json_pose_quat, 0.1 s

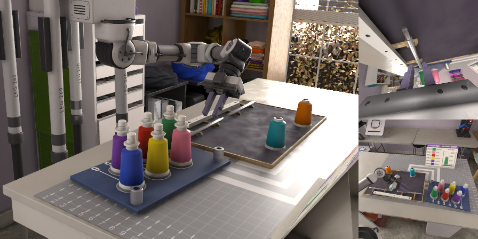R 634 -12 63, 4 -71 -71, 100 6 0, 22. Base. Camera 1244 -1022 436, -55 77 -32, 81 59 4
{"arm": {"position": [0.634, -0.012, 0.063], "rotation": [0.279, 0.634, 0.672, -0.262], "gripper": 0.022}, "base": [0.000, 0.000, 0.000]}

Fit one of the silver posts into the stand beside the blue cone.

{"arm": {"position": [0.634, -0.013, 0.062], "rotation": [0.278, 0.634, 0.672, -0.262]}}
